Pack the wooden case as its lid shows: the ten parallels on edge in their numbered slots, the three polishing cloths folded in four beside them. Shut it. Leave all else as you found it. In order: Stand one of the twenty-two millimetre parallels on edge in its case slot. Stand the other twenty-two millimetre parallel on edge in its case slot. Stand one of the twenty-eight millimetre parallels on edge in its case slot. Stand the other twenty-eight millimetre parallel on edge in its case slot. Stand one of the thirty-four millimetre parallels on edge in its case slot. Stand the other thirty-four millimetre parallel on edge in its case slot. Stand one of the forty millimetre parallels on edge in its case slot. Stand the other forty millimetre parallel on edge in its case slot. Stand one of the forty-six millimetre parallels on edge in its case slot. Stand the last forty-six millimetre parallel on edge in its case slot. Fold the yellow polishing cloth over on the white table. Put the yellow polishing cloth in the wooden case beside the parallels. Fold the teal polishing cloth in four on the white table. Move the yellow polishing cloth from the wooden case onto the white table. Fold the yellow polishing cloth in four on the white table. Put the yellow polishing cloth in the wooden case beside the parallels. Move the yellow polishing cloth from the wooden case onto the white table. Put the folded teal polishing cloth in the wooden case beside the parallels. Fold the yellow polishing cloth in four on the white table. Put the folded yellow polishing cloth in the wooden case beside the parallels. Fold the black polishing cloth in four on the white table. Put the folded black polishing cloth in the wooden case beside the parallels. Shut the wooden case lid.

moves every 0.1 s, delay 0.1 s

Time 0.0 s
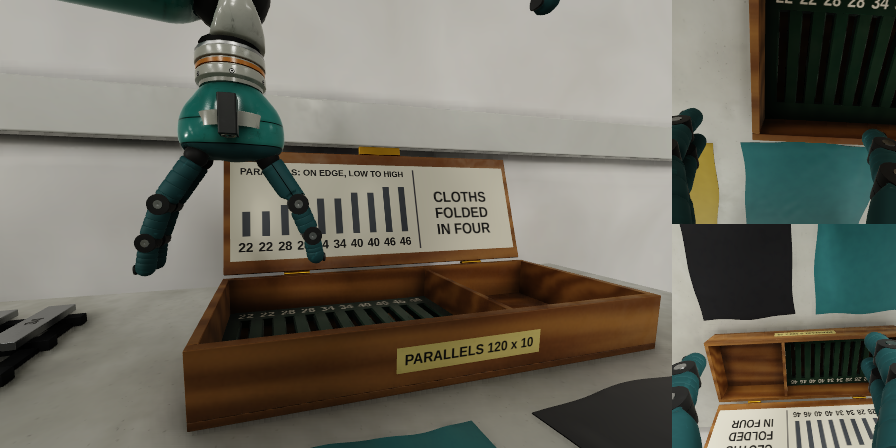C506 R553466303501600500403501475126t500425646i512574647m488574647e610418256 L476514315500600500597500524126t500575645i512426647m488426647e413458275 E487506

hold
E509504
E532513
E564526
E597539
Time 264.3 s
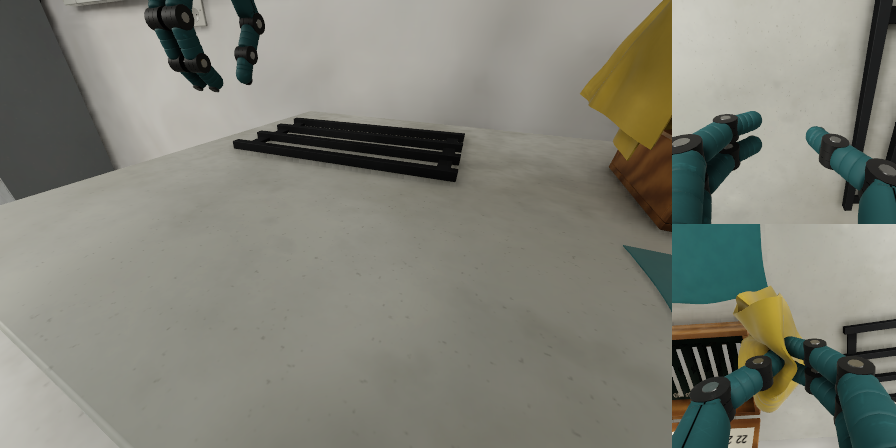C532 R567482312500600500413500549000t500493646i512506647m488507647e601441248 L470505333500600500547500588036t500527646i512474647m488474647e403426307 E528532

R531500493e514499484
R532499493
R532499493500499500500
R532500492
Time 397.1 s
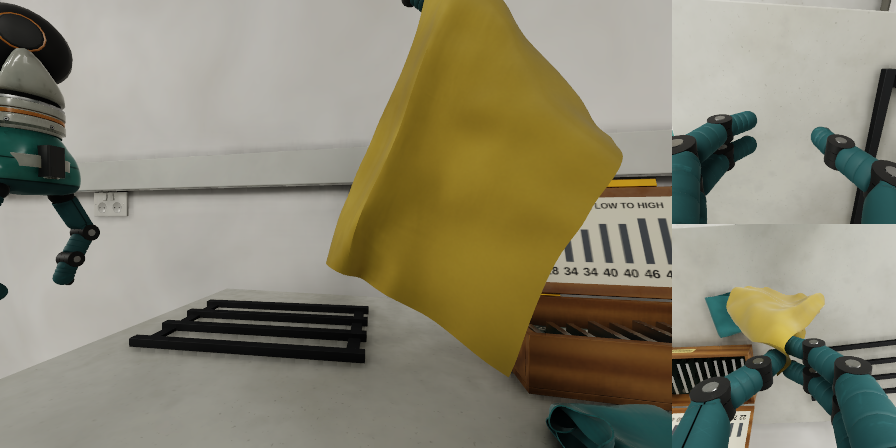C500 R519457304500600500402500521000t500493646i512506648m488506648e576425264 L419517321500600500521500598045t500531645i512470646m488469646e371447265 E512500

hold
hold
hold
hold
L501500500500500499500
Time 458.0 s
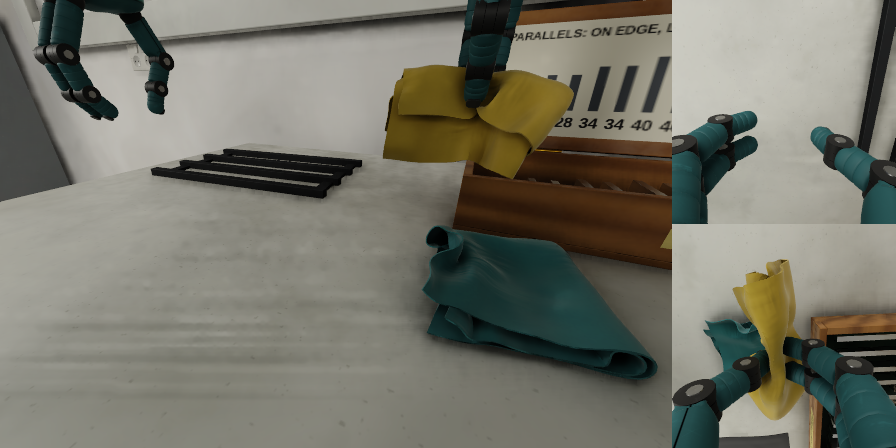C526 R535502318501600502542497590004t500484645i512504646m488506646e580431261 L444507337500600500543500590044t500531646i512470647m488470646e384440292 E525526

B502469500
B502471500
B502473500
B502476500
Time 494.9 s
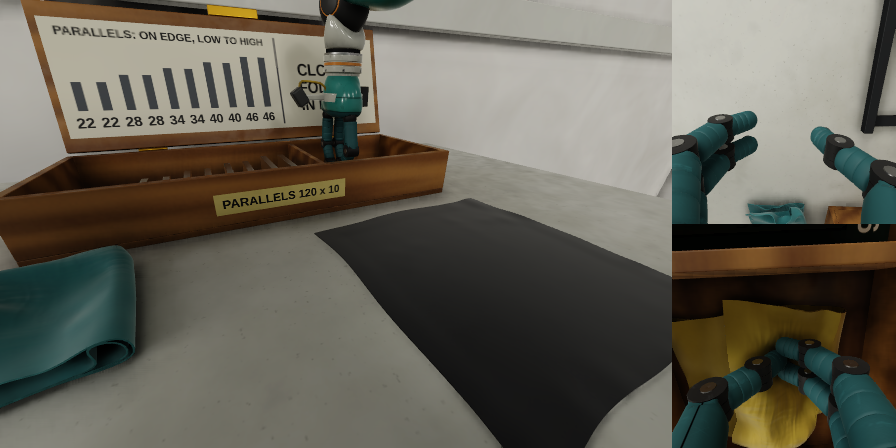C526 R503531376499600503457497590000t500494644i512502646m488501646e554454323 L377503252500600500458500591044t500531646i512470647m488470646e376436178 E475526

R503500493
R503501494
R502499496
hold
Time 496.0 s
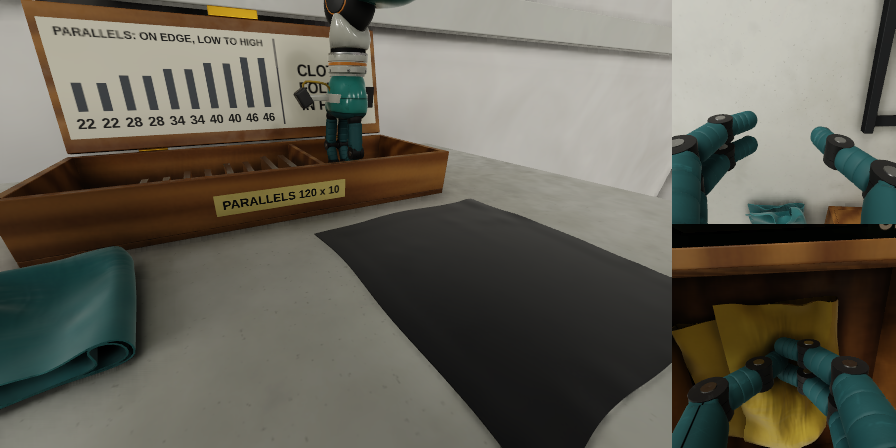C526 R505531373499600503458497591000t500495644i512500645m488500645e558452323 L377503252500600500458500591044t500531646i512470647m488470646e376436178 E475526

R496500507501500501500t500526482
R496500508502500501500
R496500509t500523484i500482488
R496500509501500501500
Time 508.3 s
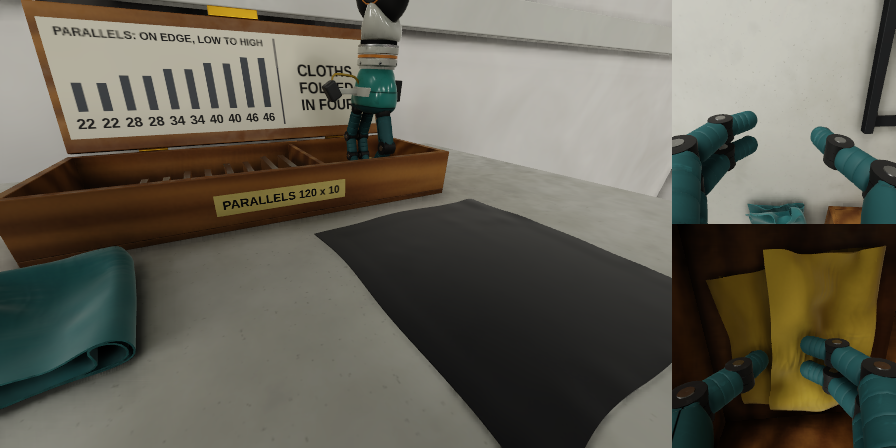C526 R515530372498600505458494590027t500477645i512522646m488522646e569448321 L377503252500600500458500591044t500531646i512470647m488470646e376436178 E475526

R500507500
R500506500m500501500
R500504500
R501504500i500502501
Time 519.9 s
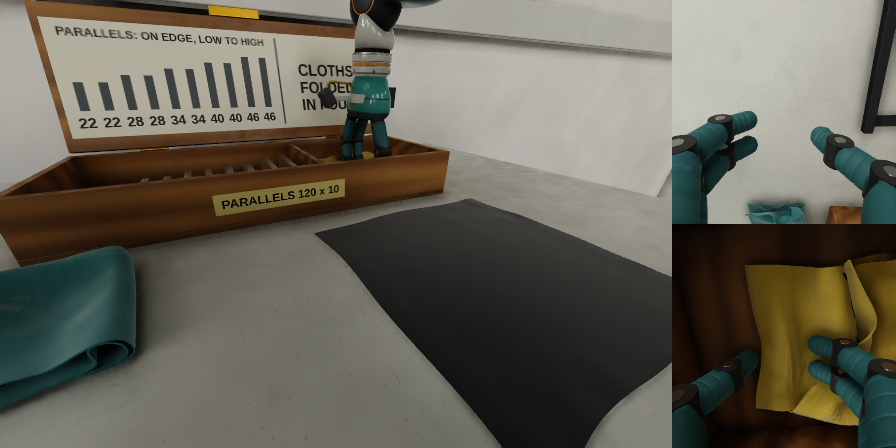C526 R513532373498600503458497590043t500469646i512529647m488529647e566451322 L377503252500600500458500591044t500531646i512470647m488470646e376436178 E475526

R499500500500500500500
Ri500501500
hold
hold
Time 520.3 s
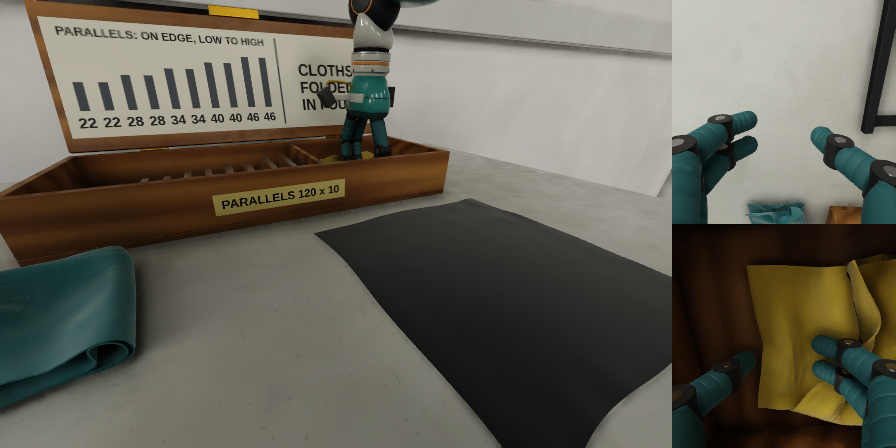C526 R513531373499600502458497590046t500468645i512531646m488531647e565451322 L377503252500600500458500591044t500531646i512470647m488470646e376436178 E475526

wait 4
R499501501501500500500
R499502502501500501500e498497500
R499503501501500501500e499498500
R499502501
R500503501
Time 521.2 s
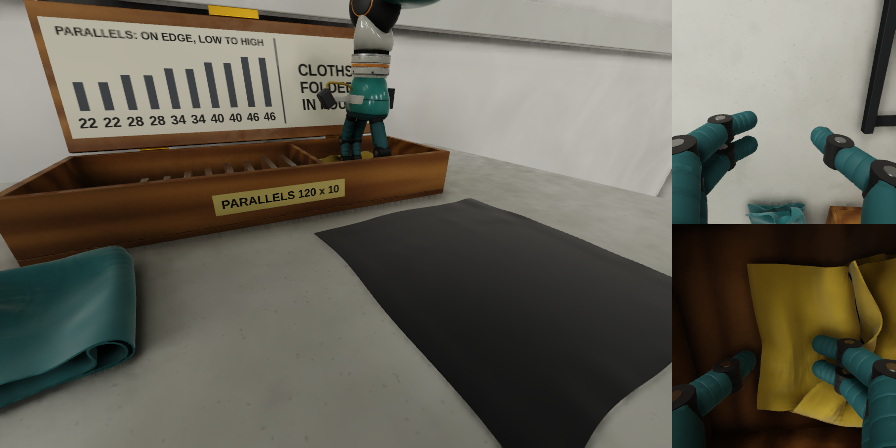C526 R513532373498600504458496590046t500468645i512531646m488531646e565450322 L377503252500600500458500591044t500531646i512470647m488470646e376436178 E475526

R499503501
R500503500
hold
R500503500500500500500
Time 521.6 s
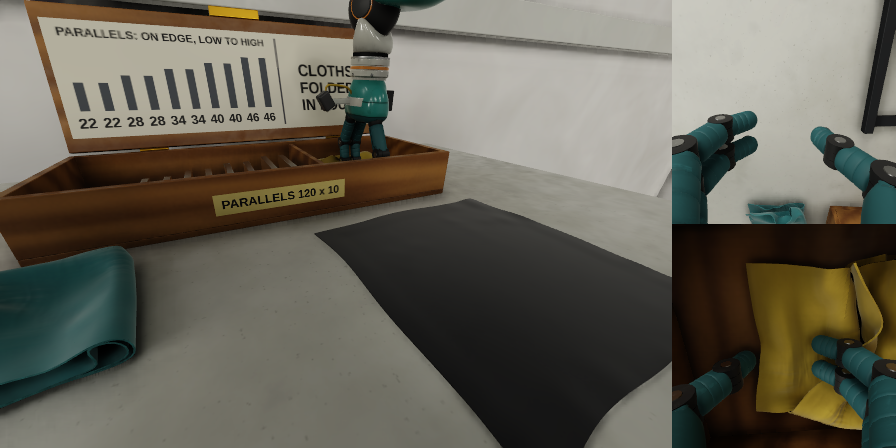C526 R513533374498600504458495590046t500468645i512531646m488531646e565451323 L377503252500600500458500591044t500531646i512470647m488470646e376436178 E475526

Ri500501501
Ri500502501m500501501
hold
Rt500501501i500499501m500499501
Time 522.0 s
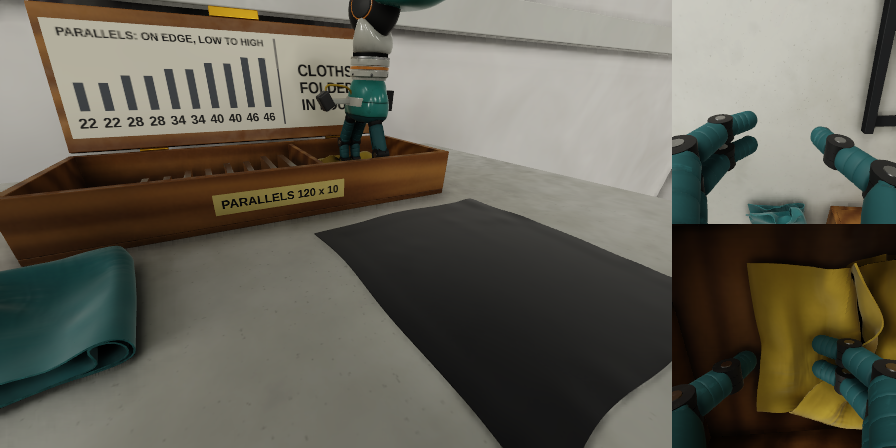C526 R512533374498600504458495590046t500468645i512531647m488531647e565451323 L377503252500600500458500591044t500531646i512470647m488470646e376436178 E475526

Rt500504500i500495500m500495500
Rt500505500
Rt500505500i500494500m500494500
Rt500505500i500494500m500494500
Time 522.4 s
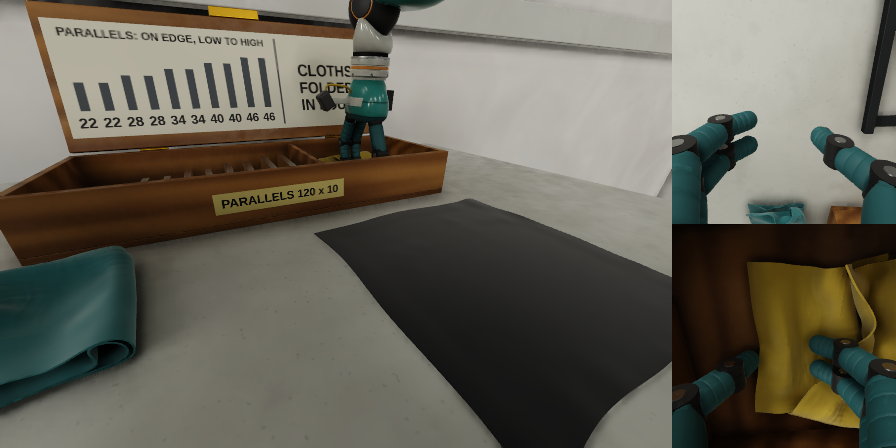C526 R512533374498600504458495590040t500471645i512528647m488529647e565451323 L377503252500600500458500591044t500531646i512470647m488470646e376436178 E475526

Rt500505500i500495500
Rt500505500i500494500m500494500
Rt500505500i500494500m500494500
Rt500505500
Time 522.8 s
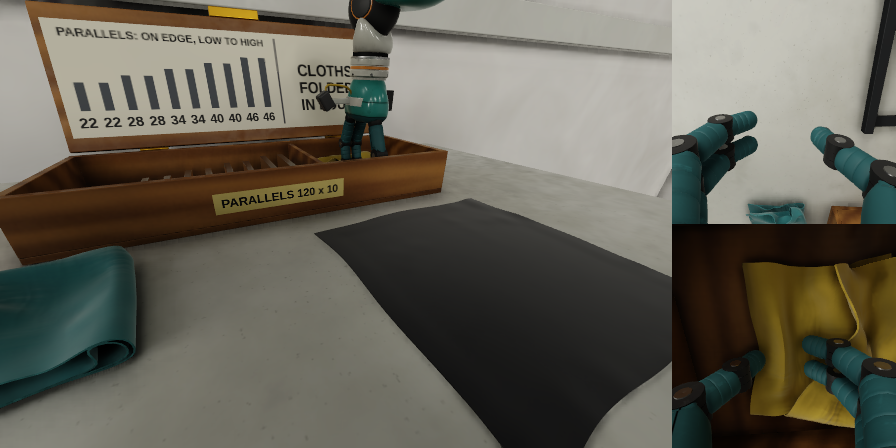C526 R512533374498600504458495590029t500476645i512522647m488523647e565451323 L377503252500600500458500591044t500531646i512470647m488470646e376436178 E475526

Rt500505500i500494500m500494500
Rt500505500i500494500m500494500
Rt500505500i500494500
Rt500505500i500494500m500494500
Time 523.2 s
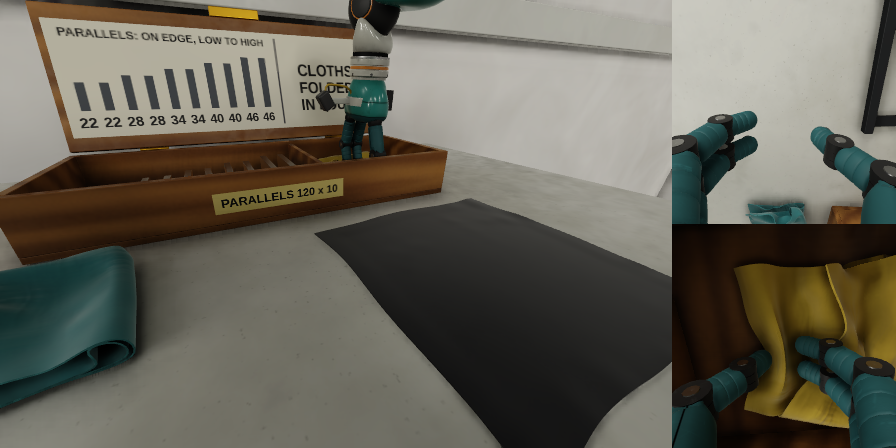C526 R512533374498600505458495590018t500482645i512517647m488518647e565451323 L377503252500600500458500591044t500531646i512470647m488470646e376436178 E475526

Rt500505500i500494500m500494500
R501503499t500505500i500494500m500494500
Rt500506500i500493500m500494500
Rt500506500i500493500m500494500
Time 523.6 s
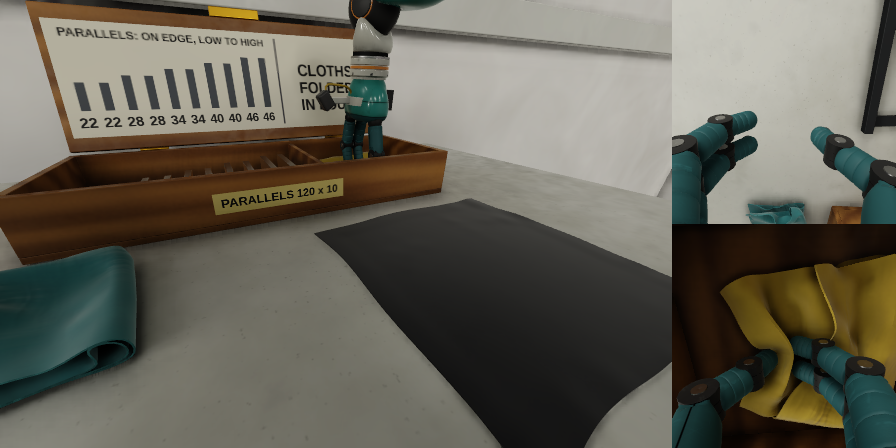C526 R512532374498600505458495590009t500487646i512512647m488513647e565451323 L377503252500600500458500591044t500531646i512470647m488470646e376436178 E475526

Rt500506499i500493499m500494499
Rt500507499i500492499m500493499
Rt500502499i500497499m500493499
hold
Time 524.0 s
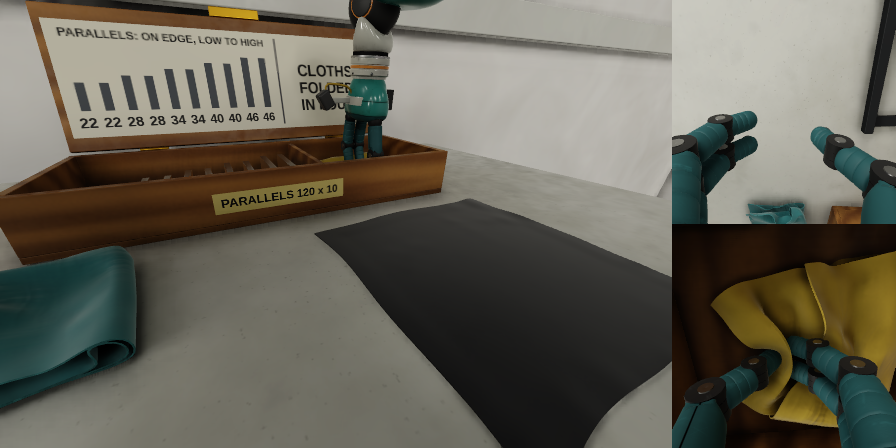C526 R512532374497600505458495590002t500489647i512508648m488509647e565451323 L377503252500600500458500591044t500531646i512470647m488470646e376436178 E475526

Rm500493499
Rt500503499i500496499m500498499
Rt500507498i500494498m500496498
Rt500510496i500492497m500494497
Rt500511495i500491496m500493496
Rm500493497
Rt500510496
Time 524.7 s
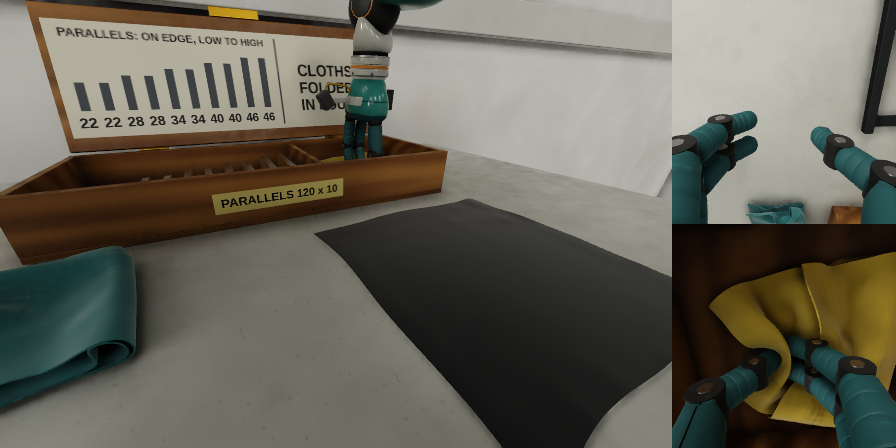C526 R512532374498600505458495590000t500490646i512508647m488507647e565451323 L377503252500600500458500591044t500531646i512470647m488470646e376436178 E475526

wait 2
R501503499
R501502499t500511495m500493497
R501500500
R500498500499500499500i500491496
R500495500
R500492500499500500500t500510496
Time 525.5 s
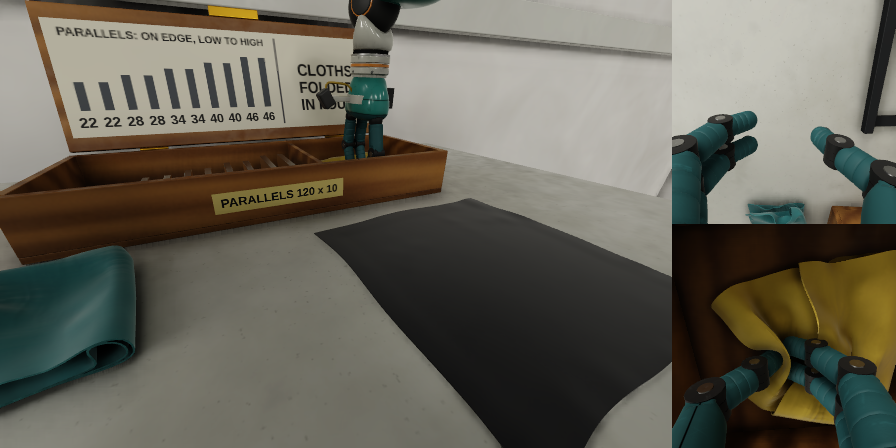C526 R513532374498600504458496591000t500491646i512507647m488506646e565451322 L377503252500600500458500591044t500531646i512470647m488470646e376436178 E475526

R500490500499500500500
R500489499
R500488499
R501486499
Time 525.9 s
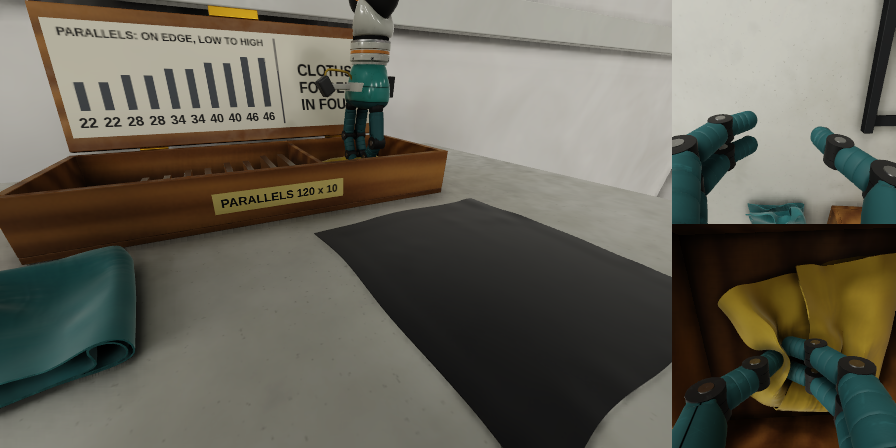C526 R513527373498600503458497591000t500491646i512506647m488506646e565449322 L377503252500600500458500591044t500531646i512470647m488470646e376436178 E475526

R501485499
R501484498
R501484498499500499500
R501484498
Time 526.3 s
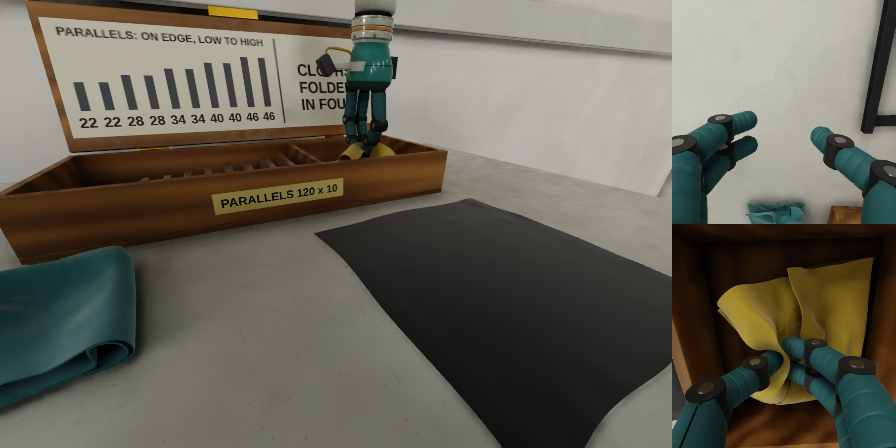C526 R513520373499600503458497591000t500491646i512506647m488506646e567446321 L377503252500600500458500591044t500531646i512470647m488470646e376436178 E475526

R500485498500500500500e501489497
R501485499
R501486499
R501489499
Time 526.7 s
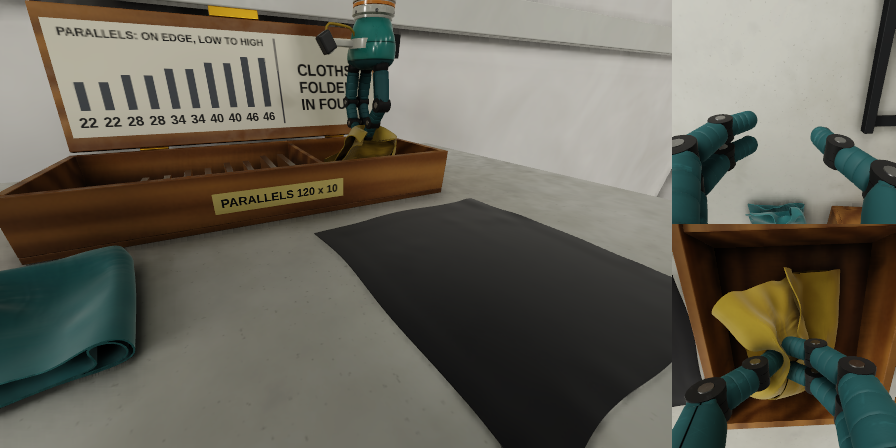C526 R513513372499600502458497591000t500491646i512506647m488506646e567442320 L377503252500600500458500591044t500531646i512470647m488470646e376436178 E475526

R500493499
hold
hold
R500500500
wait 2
R500499500
R500497500
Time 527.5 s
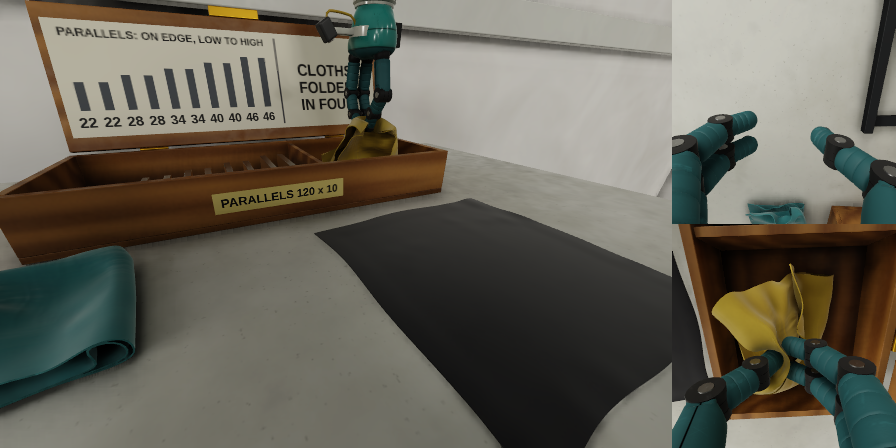C526 R513511372499600502458497591000t500491646i512506647m488506646e567440320 L377503252500600500458500591044t500531646i512470647m488470646e376436178 E475526

R500492500
R500488500
R500483500
R500479500
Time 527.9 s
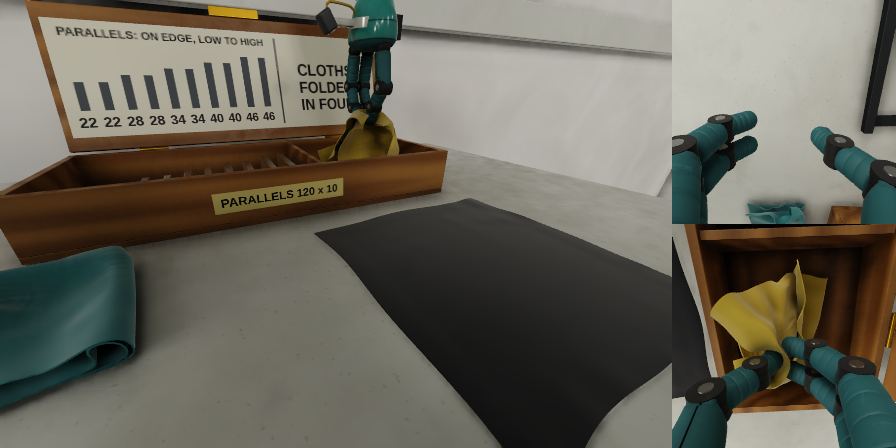C526 R513507372499600502458497591000t500491646i512506647m488506646e568439319 L377503252500600500458500591044t500531646i512470647m488470646e376436178 E475526

R500477500
R500477500
R500477500
R500478500
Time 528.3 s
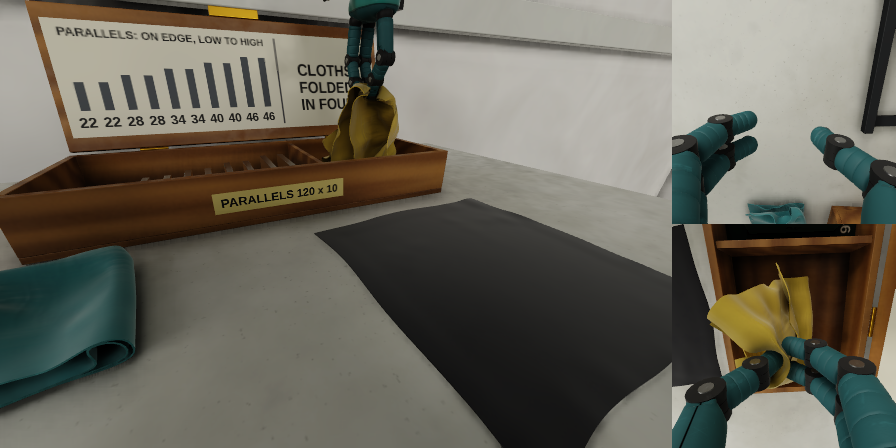C526 R513498372499600502458497591000t500491646i512506647m488506646e567436318 L377503252500600500458500591044t500531646i512470647m488470646e376436178 E475526

R500477500e497489496
R500477500e495488496
R500477500
R500478500
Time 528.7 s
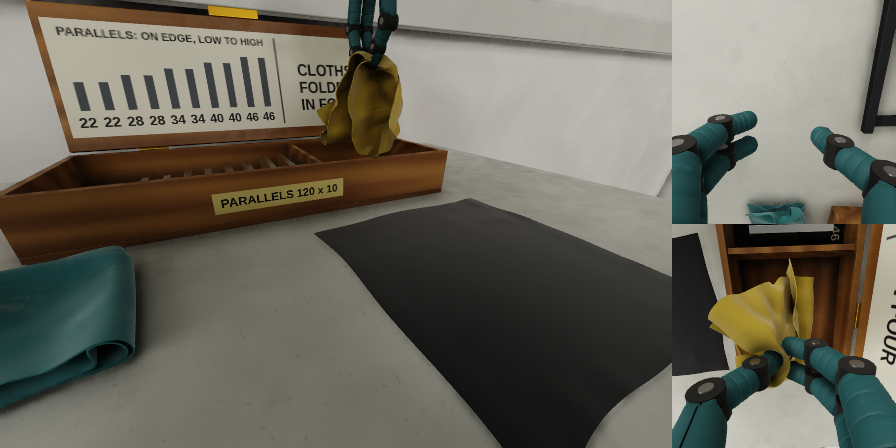C526 R513488372499600502458497591000t500491646i512506647m488506646e566432317 L377503252500600500458500591044t500531646i512470647m488470646e376436178 E475526

R500478500
R500477500
R500477500
R500479500
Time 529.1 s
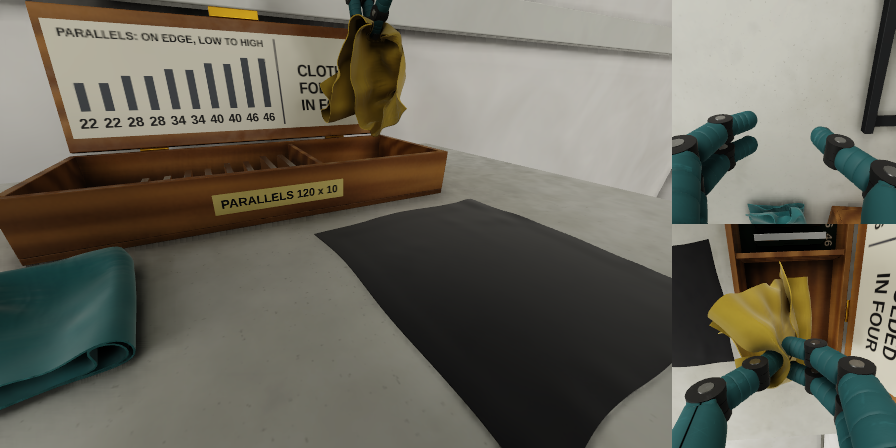C526 R513478372499600502458497591000t500491646i512506647m488506646e564429316 L377503252500600500458500591044t500531646i512470647m488470646e376436178 E475526

R500482500
R500485500
R500491500
R500496500
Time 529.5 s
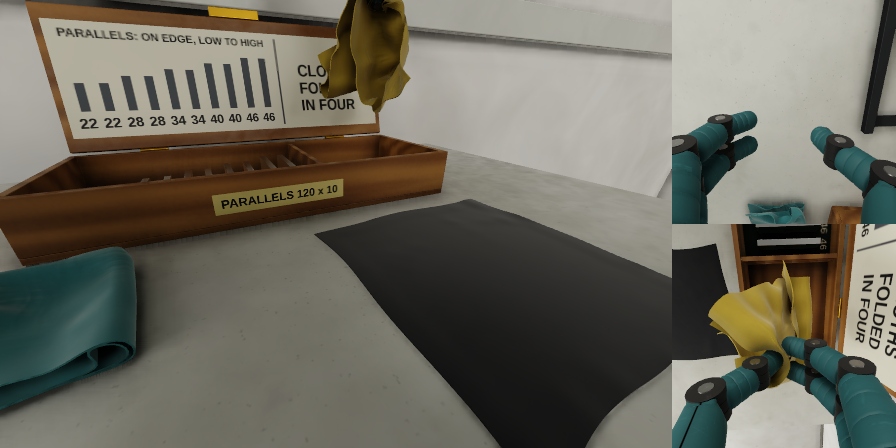C526 R514470372499600502458497591000t500491646i512506647m488506646e562426315 L377503252500600500458500591044t500531646i512470647m488470646e376436178 E475526

hold
hold
hold
hold
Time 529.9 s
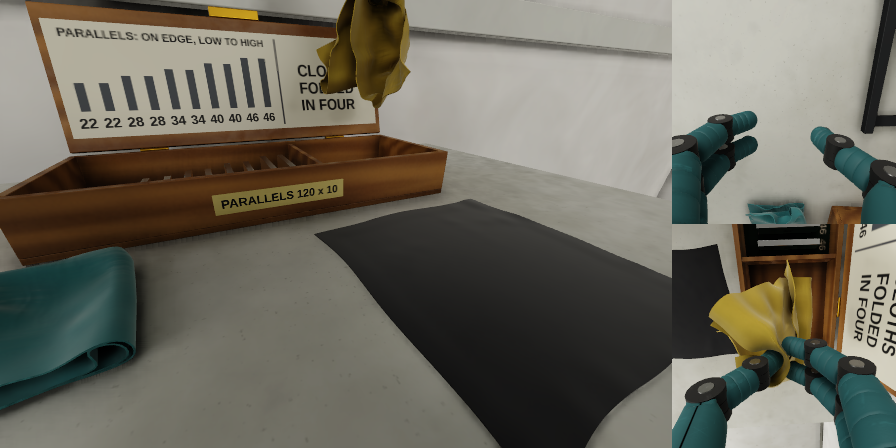C526 R514468372499600502458498591000t500491646i512506647m488506646e561426315 L377503252500600500458500591044t500531646i512470647m488470646e376436178 E475526

hold
hold
hold
hold
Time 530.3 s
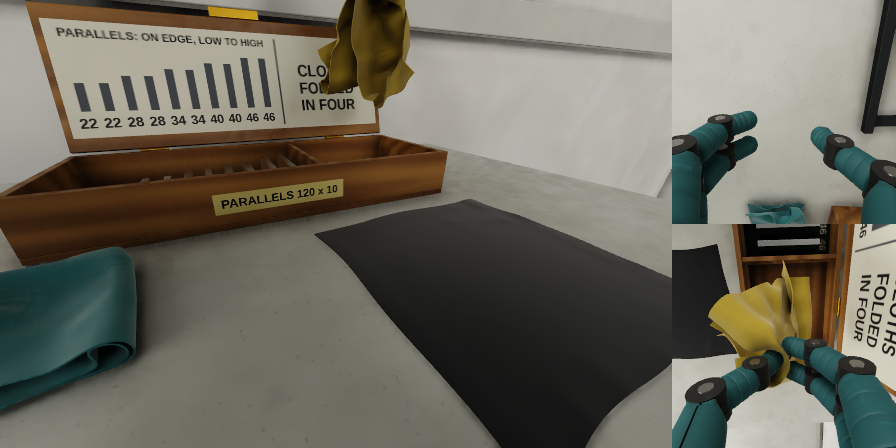C526 R513469372499600502458498591000t500491646i512506647m488506646e561426315 L377503252500600500458500591044t500531646i512470647m488470646e376436178 E475526

E498493
E493472
E486444
E481426
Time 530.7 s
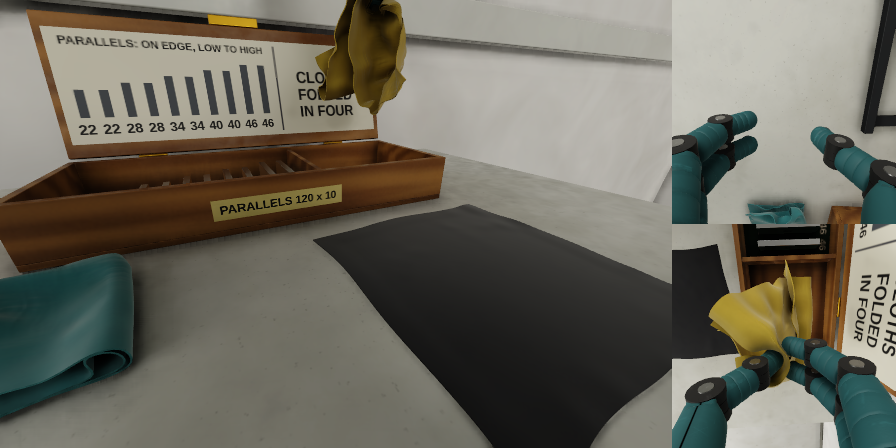C525 R513469372499600502458498591000t500491646i512506647m488506646e561426315 L377504251500600500457500590044t500531646i512470647m488470646e376436177 E475524

E482430
E488454
hold
hold
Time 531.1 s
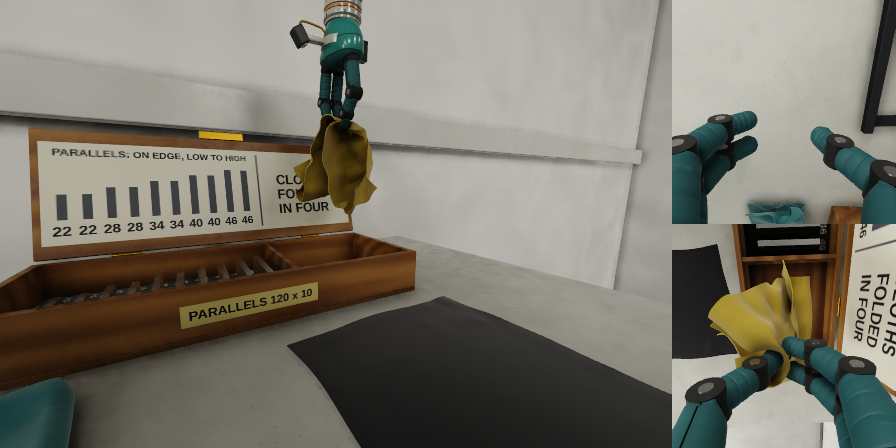C509 R502476372498600502451498587000t500491646i512506647m488506646e554433319 L376511242500600500451500587044t500531646i512470647m488470646e380443168 E470508

hold
hold
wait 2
R499500499
R498500496
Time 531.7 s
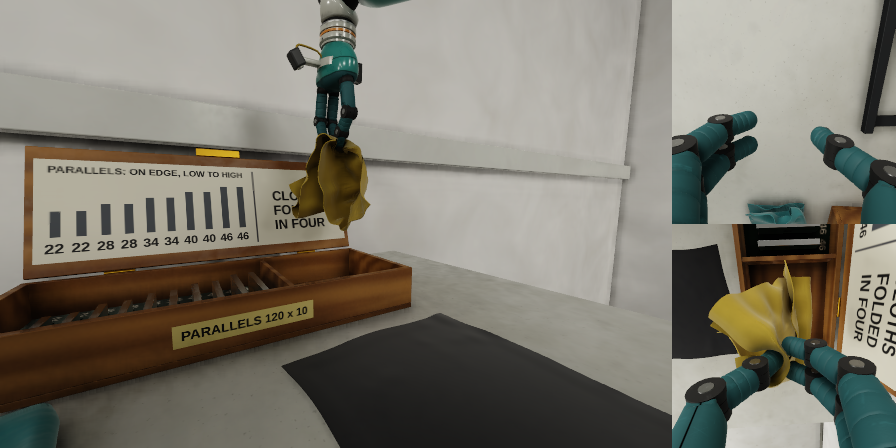C506 R500480370498600502450498587000t500491646i512506647m488506646e552437318 L375515239500600500450500587044t500531646i512470647m488470646e380447165 E470506

R495501489
R491502483e506493496
R488502477
R487503473
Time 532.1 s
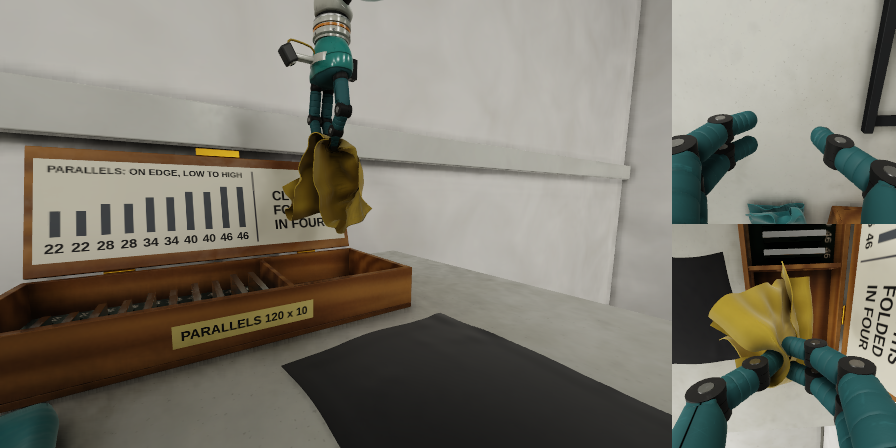C506 R497480365498600502450497587000t500491646i512506647m488506646e554436317 L375515239500600500450500587044t500531646i512470647m488470646e380447165 E470506

R486503471
R485503471
R486503471
R486504471
